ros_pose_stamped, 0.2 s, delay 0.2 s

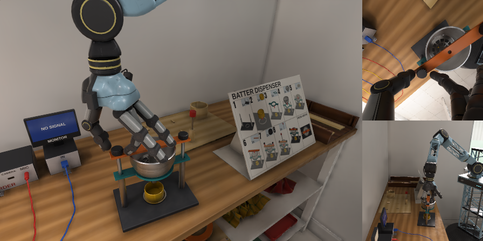R 759 64 222, 0 0 -100, -99 -11 0, 35, tips 0 -30 176, 30 125 157, 0 28 178, -30 125 157. Camera 465 406 520, 32 -82 -47, -93 -37 2
pose: {position: {x: 0.7586, y: 0.0642, z: 0.2224}, orientation: {x: -0.744, y: 0.669, z: 0.002, w: 0.000}}
gripper: {position: 0.0349}
thumb: {thumb_x: 0.0000, thumb_y: -0.0301, thumb_z: 0.1759}
index: {index_x: 0.0303, index_y: 0.1246, index_z: 0.1569}
middle: {middle_x: 0.0000, middle_y: 0.0281, middle_z: 0.1780}
ring: {ring_x: -0.0303, ring_y: 0.1245, ring_z: 0.1569}

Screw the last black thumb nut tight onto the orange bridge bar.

pose: {position: {x: 0.7587, y: 0.0643, z: 0.2213}, orientation: {x: -0.719, y: 0.695, z: 0.002, w: 0.001}}
gripper: {position: 0.0220}
thumb: {thumb_x: 0.0000, thumb_y: -0.0263, thumb_z: 0.1760}
index: {index_x: 0.0303, index_y: 0.1247, index_z: 0.1568}
middle: {middle_x: 0.0000, middle_y: 0.0194, middle_z: 0.1780}
ring: {ring_x: -0.0303, ring_y: 0.1246, ring_z: 0.1569}
